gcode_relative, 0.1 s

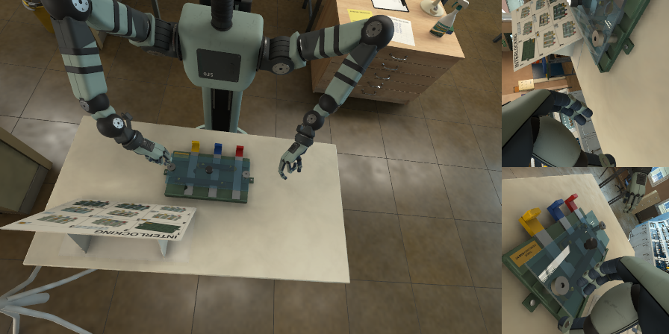R 429 -177 118, 13 -1 -99, 5 100 -1, 40, tips 13 13 104, 20 66 105, 5 66 105, -9 34 55. L 431 298 127, 56 30 -77, -48 88 -1, 50, tips 13 -8 104, 20 -71 106, 5 -71 105, -8 -34 55. Base. Camera 786 62 923, -41 10 -91, -5 99 13

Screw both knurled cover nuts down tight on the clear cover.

T1 G91 G1 X-0.4 Y7.8 Z-8.0 A0.0 B1.1 C1.0 S39.9
T2 G91 G1 X0.4 Y0.3 Z-0.3 A0.0 B0.0 C0.0 S50.4
